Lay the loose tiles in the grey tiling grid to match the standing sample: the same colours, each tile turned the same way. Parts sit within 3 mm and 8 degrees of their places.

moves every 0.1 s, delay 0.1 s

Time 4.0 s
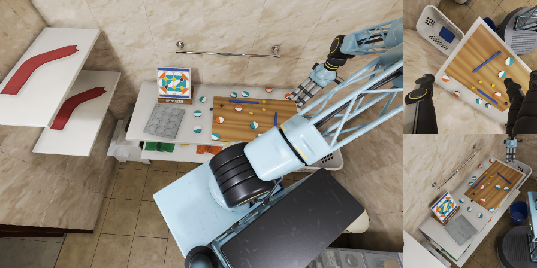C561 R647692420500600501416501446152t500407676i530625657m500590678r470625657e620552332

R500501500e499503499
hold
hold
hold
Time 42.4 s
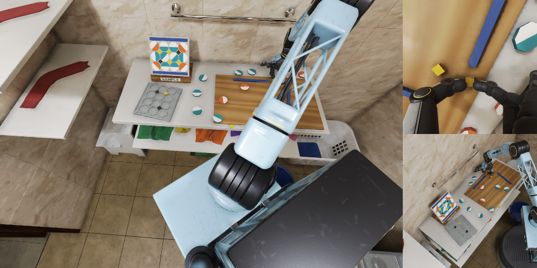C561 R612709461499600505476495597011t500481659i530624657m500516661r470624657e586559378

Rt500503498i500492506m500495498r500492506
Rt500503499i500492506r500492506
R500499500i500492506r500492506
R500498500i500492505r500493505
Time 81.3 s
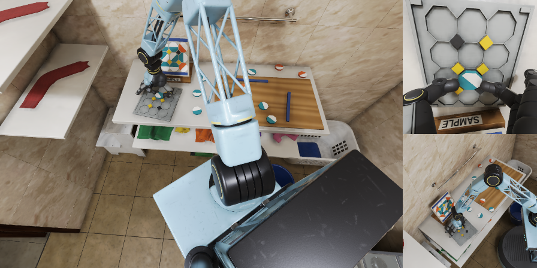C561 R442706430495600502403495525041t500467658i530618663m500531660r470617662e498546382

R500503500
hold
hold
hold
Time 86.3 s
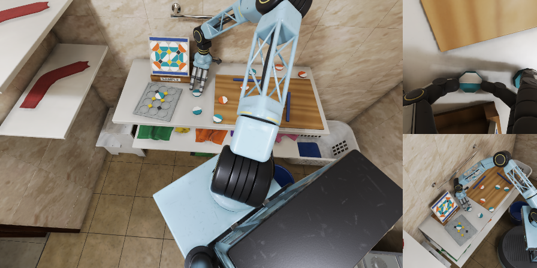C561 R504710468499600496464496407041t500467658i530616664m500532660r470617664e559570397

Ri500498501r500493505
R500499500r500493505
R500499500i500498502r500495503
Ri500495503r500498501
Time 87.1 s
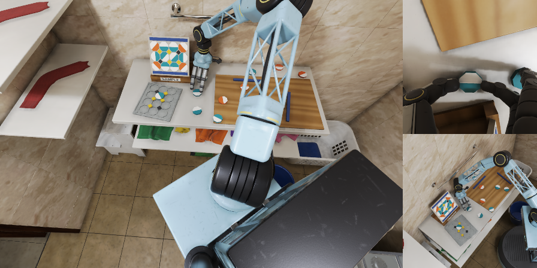C561 R504709468499600496464496407041t500467658i530611667m500532660r470606670e559569397

R500493495i500501500r500505497
R499489490500499500500i500503498m500497499r500505497
R497485480i500504497r500505497
R494482470500498500500i500504497r500504497
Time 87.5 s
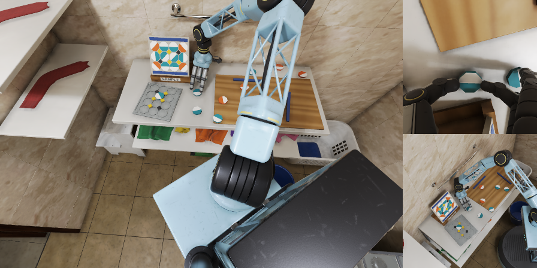C561 R504707466499600496464496407041t500467658i530611667m500532660r470611668e559567395

R488479458500497500500r500504497e501469481
R481479450500497500500i500503498e497467479
R473482449499497500500r500503498e490470482
R466487452499497500500i500502499e483476487
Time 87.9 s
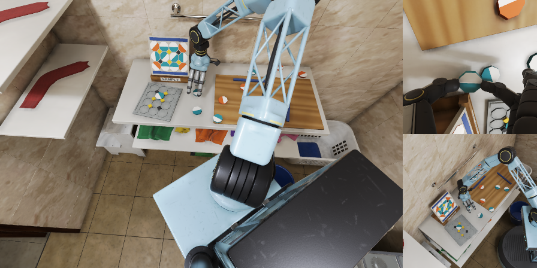C561 R499699450499600497467497406041t500467658i530615664m500532660r470615665e559554388

R458494459499497500500i500502499
R453501465499497501500
R448508473499497501500i500503498r500500499
R447512480499497500500
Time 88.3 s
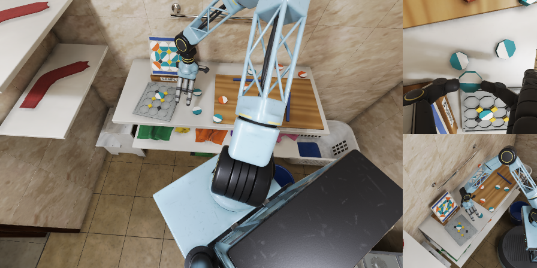C561 R483696433499600497471497404041t500467658i530618663m500532660r470617663e549546385

R449514486499497500500
R454514491499497501500
R464512496500498501500
R474509499
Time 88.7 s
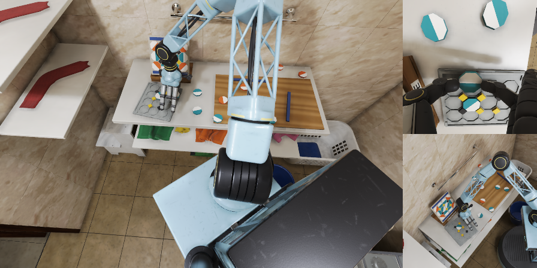C561 R463702426499600496475495403041t500467658i530619662m500532660r470617662e535550390

R485505500500499500500
R493502501
hold
R499500499
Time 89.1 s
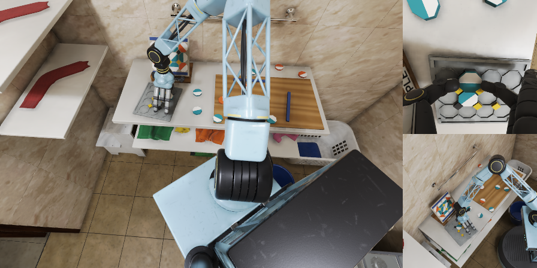C561 R455704426499600495476495403041t500467658i530619662m500532660r470617662e528554392

hold
hold
hold
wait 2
R500502501
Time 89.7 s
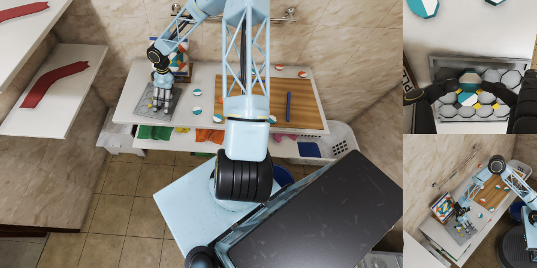C561 R455704426499600495476495403041t500467658i530619662m500532660r470617662e528554392

R501503502500501500500e502504503
R501504501e502504503
R500504501
R499504500
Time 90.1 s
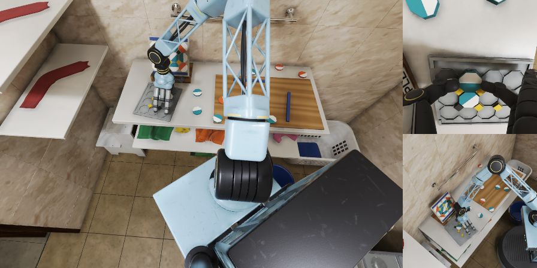C561 R455706426498600495476495403041t500467658i530619662m500532660r470617662e529555393

R499503500
hold
R501501500
hold
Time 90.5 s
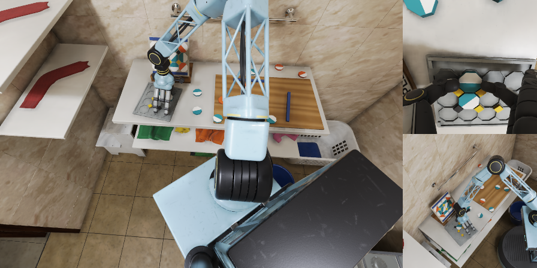C561 R455707427498600495476495403041t500467658i530619662m500532660r470617662e528556394

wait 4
Rt500501500i500501499m500499500
R500501499t500501500i500501500m500499500
R500499499t500499500m500501500
R500497500i500501499
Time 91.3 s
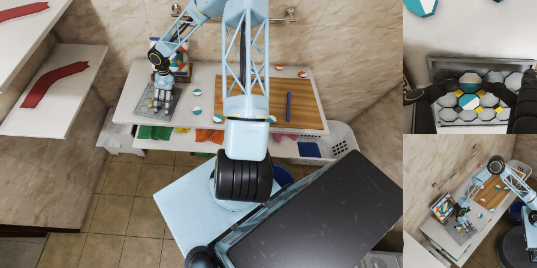C561 R455707427498600496476495403041t500467658i530618663m500532661r470617662e528556394

R500493500t500498500m500502500
R500490500t500498500i500503498m500501500r500503498
R504486498t500496501i500504497m500503501r500505496
R510483495500501499500i500504497r500505496
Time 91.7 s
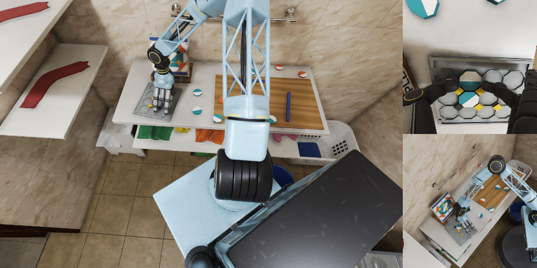C561 R455705427498600496476495403044t500466658i530620661m500533661r470618662e529554393

R520481490500503499500r500504497
R529482485500504498500i500502498r500503498
R541488479499506497500
R550493475499507497500i500503497
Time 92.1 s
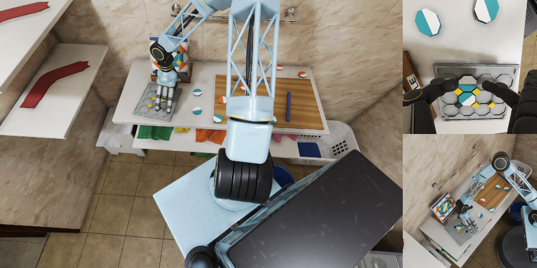C561 R462698423500600496472496404049t500463659i530622659m500535662r470624657e534546387

R555498472498507497500e525479479
R556499472498507497500e525481479
R556500472498508496500i500504496e522483479
R555501472499508496500
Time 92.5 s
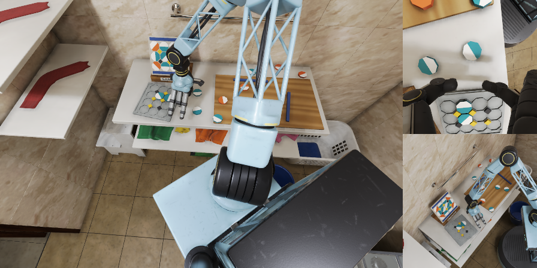C561 R484696412503600494463496407049t500463659i530622660m500536662r470624657e543537378

R556505472498507496500
R554509472498507497500
R550512475498507497500
R544512477498506497500
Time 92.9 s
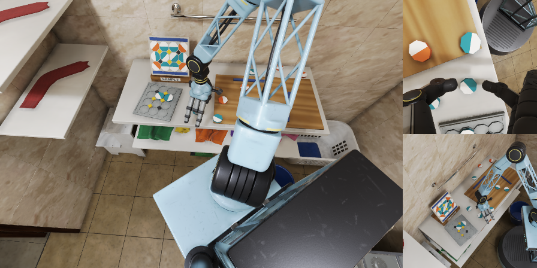C561 R507698400507599492453496412049t500463659i530622659m500536662r470624657e550530369

R534510483499505497500
R525508488499503498500
R514505493
R508504496499501499500
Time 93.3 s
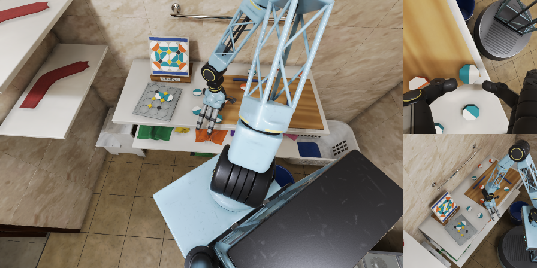C561 R521702393509599490446497416049t500463659i530622659m500536662r470624657e553529367

hold
hold
hold
hold
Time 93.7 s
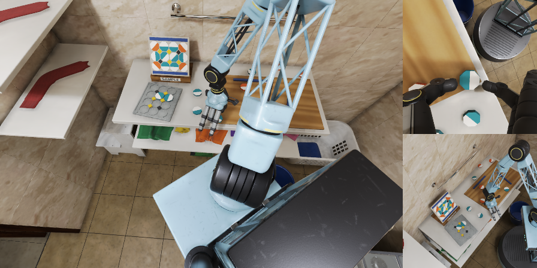C561 R524703392510599489446496416049t500463659i530622659m500536662r470624657e554530368

hold
R499506500
R498511500501499500500
R498512500
R499509499500499500500t500501499i500503497m500498499e500507509
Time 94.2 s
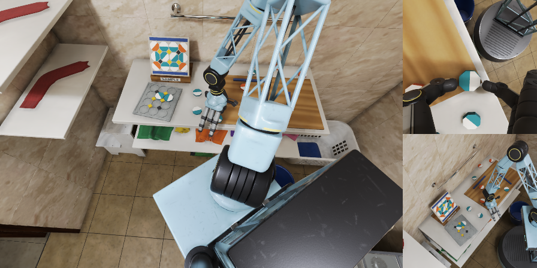C561 R523706392510599490446497416050t500463659i530622659m500536662r470624657e553531369

R500506499t500505499m500495499
R500504501m500495499
Ri500503497
Rt500497500m500499499
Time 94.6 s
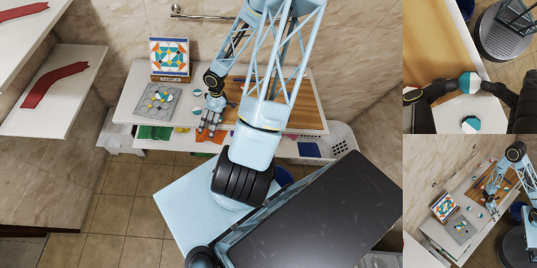C561 R523709392510599490447496415042t500466658i530621660m500532661r470624657e553534372

Rt500501499i500503498m500493498r500498501
Rt500502499i500499501m500492498r500493506
Ri500496503r500493506
Ri500494505r500492506
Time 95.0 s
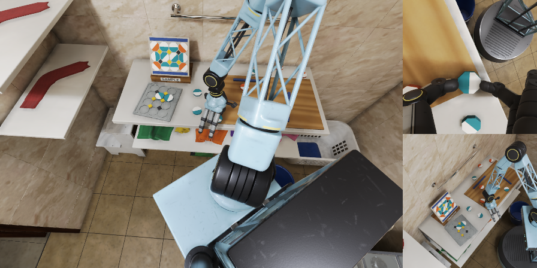C561 R523709392510599490447497415041t500465658i530621660m500530660r470620660e553534372

R500500500i500495504r500492506
R500499500i500494504r500492506
R500498500i500496503r500492505
R500498500i500496503
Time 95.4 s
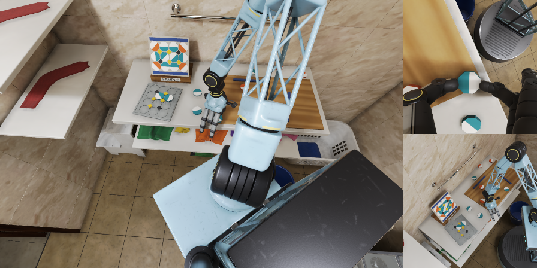C561 R523709392510599490447497415041t500465658i530613666m500530660r470611668e553534372

R500498499i500496503
Ri500498501r500498501
hold
Ri500499500
Ri500497501m500495498
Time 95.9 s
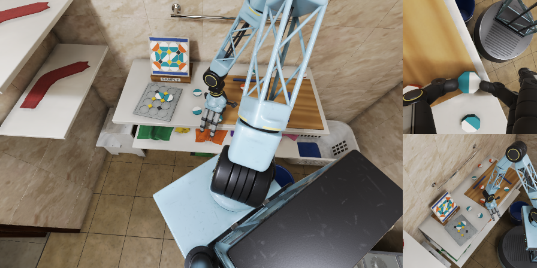C561 R523708391510599490447497415041t500465658i530610668m500529660r470605671e553533372

R500498500r500502499
R500496500t500502499i500501500m500496499r500504498
R496493501i500504498r500505497
R489490501500499500500i500505497r500505497
R478486503500497500500i500504497r500505497
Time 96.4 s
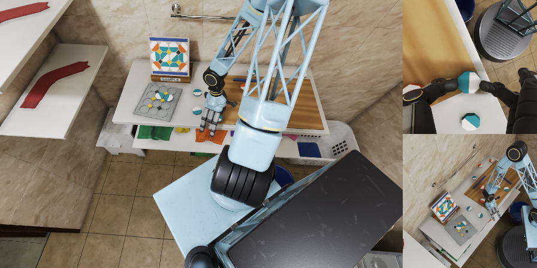C561 R522707392510599490447497415041t500465658i530610668m500529661r470609669e553532371

R468483504500496500500i500504497r500505497
R456481506500495500500i500504497r500504497
R445482508499495501500
R439487509499494501500r500502498
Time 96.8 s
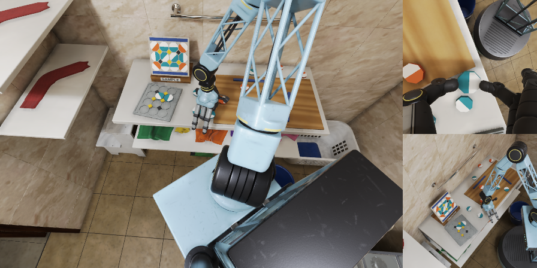C561 R510700393510599491451497413041t500465658i530614665m500529661r470615665e547529369

R439493508499494500500t500501499i500502499
R439497508500493500500i500502499r500502499
R439499508500493501500i500501499m500497499e472516518
R440501508500494501500i500501499e472518519
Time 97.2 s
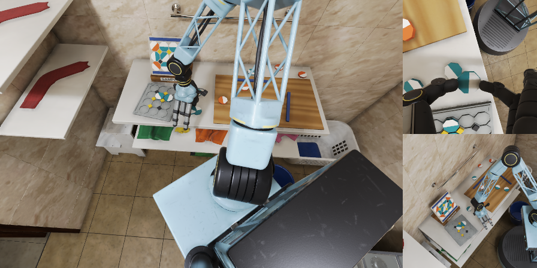C561 R485696397511599491459496409041t500465658i530618663m500529661r470617663e536532374

R440503508500494501500r500502498
R439507508500493501500
R440511507500493500500
R446514507500494500500r500499501
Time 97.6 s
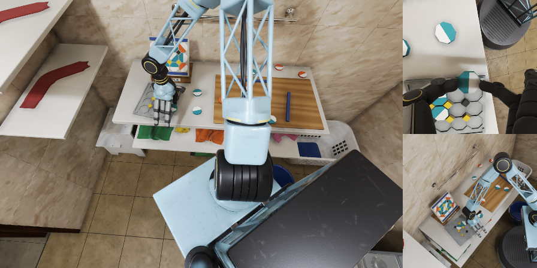C561 R460697400511599491468495405041t500465658i530618662m500529661r470619662e523540382

R452514506500495501500
R463511505500496501500
R473508504r500500499
R484505502501499501500
